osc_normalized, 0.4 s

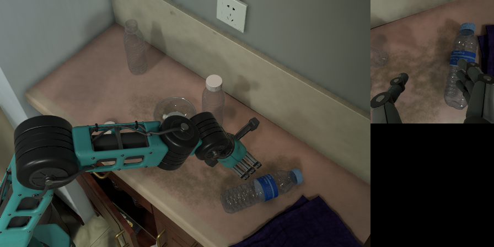R 189 -557 1120, 28 -40 -87, -85 -52 -3, 76, tips 0 -46 122, 19 45 124, 0 45 123, -19 45 123. Camera -350 -408 2071, 56 -2 -83, -7 -100 -2

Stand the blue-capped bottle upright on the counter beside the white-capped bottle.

[-0.303, -0.168, -0.094, 0.318, 0.171, -0.268, -0.45, 0.000, 0.000, 0.000, 0.000, 0.000, 0.000, 0.000, 0.000, 0.000, 0.000, 0.000, 0.000]
